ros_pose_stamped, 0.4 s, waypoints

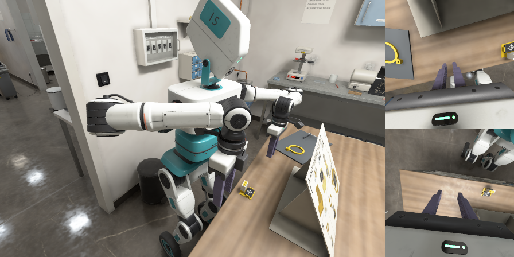R 396 -284 197, -1 0 -100, -22 98 0, 52. L 332 180 75, 2 0 -100, 9 -100 0, 18. Base. Camera 612 -618 640, -63 60 -50, 68 74 3
right_pose: {position: {x: 0.3958, y: -0.2844, z: 0.1974}, orientation: {x: 0.109, y: -0.994, z: 0.001, w: 0.003}}
right_gripper: {position: 0.0518}
left_pose: {position: {x: 0.3318, y: 0.1800, z: 0.0747}, orientation: {x: 0.999, y: 0.047, z: 0.008, w: 0.001}}
left_gripper: {position: 0.0185}
base: {forward: 0.0000, left: 0.0000, turn_left: 0.000}

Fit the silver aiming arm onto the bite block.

right_pose: {position: {x: 0.3958, y: -0.2843, z: 0.1975}, orientation: {x: 0.109, y: -0.994, z: 0.002, w: 0.003}}
left_pose: {position: {x: 0.3433, y: 0.3250, z: 0.0729}, orientation: {x: 1.000, y: 0.013, z: 0.005, w: -0.004}}
